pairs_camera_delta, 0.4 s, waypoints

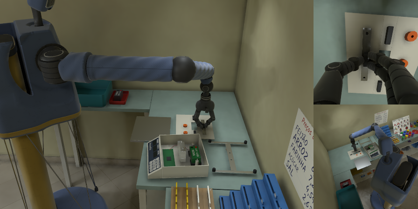R 292 122 1836, 1 87 49, -100 -2 6, 7, tips 0 -16 176, 15 14 178, -15 14 178. Base. Camera 1048, -1 -87 -49

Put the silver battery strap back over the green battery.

position x=-9 y=-51 z=-61 rotation rx=+0.2 ry=-0.6 rz=-0.6 grip=-7 thumb thumb_x=+0 thumb_y=+11 thumb_z=-5 index index_x=+0 index_y=-9 index_z=-4 middle middle_x=+0 middle_y=-9 middle_z=-4 | base forward=+0 left=+0 turn_left=+0.0
